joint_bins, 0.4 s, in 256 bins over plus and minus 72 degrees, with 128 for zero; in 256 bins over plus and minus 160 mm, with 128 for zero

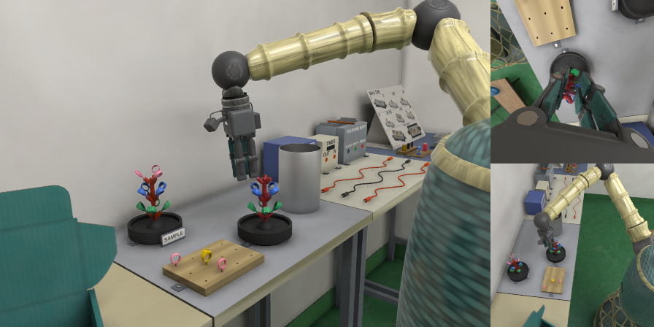R joints 139 40 51 110 123 83 -6, 656 -197 997, -7 -9 -99, 85 -52 -1, 22. Torso joints 472. Camera 41 515 1261, 63 -73 -26, -76 -65 -2

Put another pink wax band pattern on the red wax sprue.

128 127 128 127 128 128 128 63 128
